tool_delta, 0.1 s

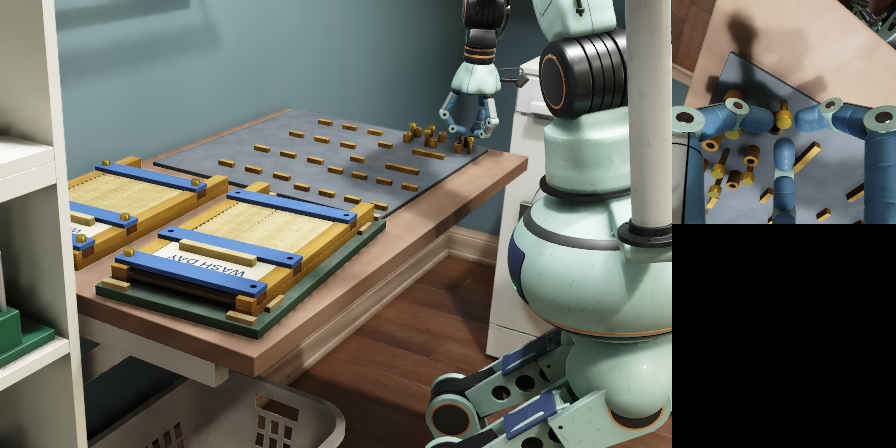R 291 501 1729, 0 100 1, -48 1 -88, 20, tips 0 -18 132, 16 9 132, -16 9 132. Base. Camera 550, 2 38 93, 100 -4 0

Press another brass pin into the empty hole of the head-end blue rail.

R500500506500500500492t500505500i496498500m504498500 B500500500
